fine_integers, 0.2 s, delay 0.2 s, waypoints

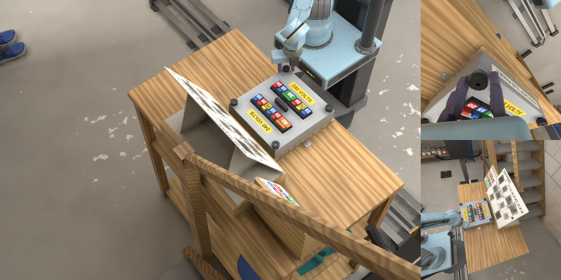R 339 173 83, 0 0 -100, -85 52 0, 36. Base. Camera 1253 1090 1613, -27 -47 -84, -81 59 -6
33910,17270,8346,-15361,27357,22,3616,0,0,0

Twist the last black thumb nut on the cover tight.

33853,15829,8346,-24638,19303,1,3617,-12,55,0
